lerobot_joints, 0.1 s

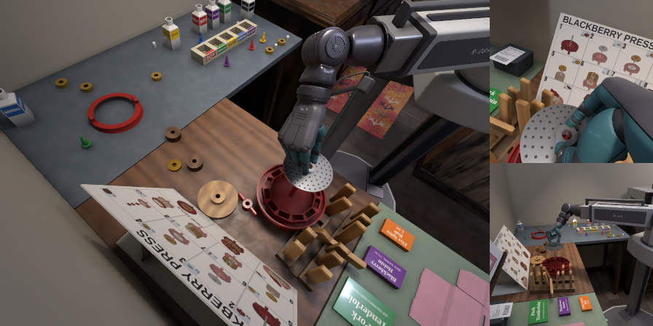R joints 58 87 42 41 -74 -37, 458 -384 213, 12 41 -91, 94 -33 -2, 4, tips 15 29 121, 15 64 123, 7 32 76, -8 29 72, -16 29 63. Torso joints 718. Base. Camera 775 -471 641, -53 -9 -85, -33 94 10
{"j1.pos": 58.0, "j2.pos": 87.0, "j3.pos": 41.7, "j4.pos": 41.1, "j5.pos": -73.7, "j6.pos": -37.4, "grip.pos": 5, "thumb_x.pos": 15.0, "thumb_y.pos": 28.6, "thumb_z.pos": 121.4, "index_x.pos": 15.4, "index_y.pos": 64.5, "index_z.pos": 122.5, "middle_x.pos": 6.8, "middle_y.pos": 31.7, "middle_z.pos": 76.2, "ring_x.pos": -8.4, "ring_y.pos": 28.9, "ring_z.pos": 71.6, "little_x.pos": -16.0, "little_y.pos": 29.3, "little_z.pos": 62.6, "t1.pos": 717.5, "forward.pos": 0.0, "left.pos": 0.0, "turn_left.pos": 0.0}

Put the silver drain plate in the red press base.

{"j1.pos": 57.8, "j2.pos": 86.7, "j3.pos": 40.9, "j4.pos": 40.2, "j5.pos": -73.1, "j6.pos": -37.5, "grip.pos": 0, "thumb_x.pos": 16.2, "thumb_y.pos": 40.6, "thumb_z.pos": 118.4, "index_x.pos": 17.1, "index_y.pos": 52.9, "index_z.pos": 120.7, "middle_x.pos": 6.7, "middle_y.pos": 31.6, "middle_z.pos": 75.9, "ring_x.pos": -8.6, "ring_y.pos": 28.8, "ring_z.pos": 69.2, "little_x.pos": -15.3, "little_y.pos": 29.4, "little_z.pos": 64.2, "t1.pos": 717.5, "forward.pos": 0.0, "left.pos": 0.0, "turn_left.pos": 0.0}
